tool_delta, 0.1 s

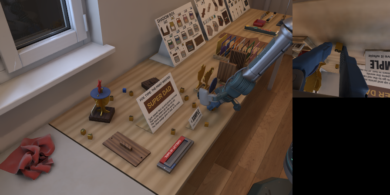R 299 767 946, -29 84 46, -84 0 -54, 27. Base. Camera 785, -1 60 80, 100 1 0

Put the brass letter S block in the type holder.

R496499496 B500500500
